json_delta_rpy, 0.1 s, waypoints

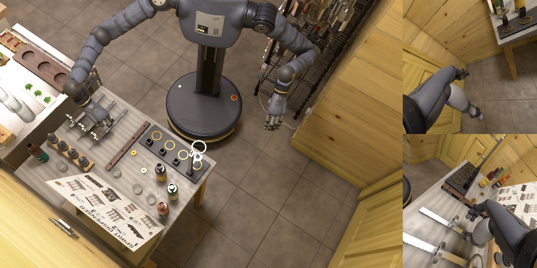R 563 -382 94, 0 0 -100, 39 92 0, 31, tips 15 24 124, 24 69 125, 7 70 125, -9 40 66, -21 39 59. L 394 347 145, 0 0 -100, -100 0 0, 96, tips 15 12 123, 21 -106 124, 4 -106 125, -13 -107 122, -28 -104 102. Base. Camera 1155 137 1463, -42 -5 -91, -21 98 4

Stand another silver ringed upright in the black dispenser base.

{"right": {"position": {"x": 0.4, "y": 0.7, "z": -60.7}, "rotation": {"roll": -0.2, "pitch": -0.1, "yaw": 0.0}, "thumb": {"thumb_x": 0.1, "thumb_y": 0.1, "thumb_z": 0.0}, "index": {"index_x": 1.0, "index_y": -0.1, "index_z": 0.5}, "middle": {"middle_x": 0.0, "middle_y": -0.4, "middle_z": 0.5}, "ring": {"ring_x": 0.0, "ring_y": 0.0, "ring_z": 0.1}, "little": {"little_x": 0.2, "little_y": 0.1, "little_z": 0.0}}, "left": {"position": {"x": 0.4, "y": 0.1, "z": 0.1}}, "base": {"forward": -0.1, "left": 0.0, "turn_left": 0.0}}
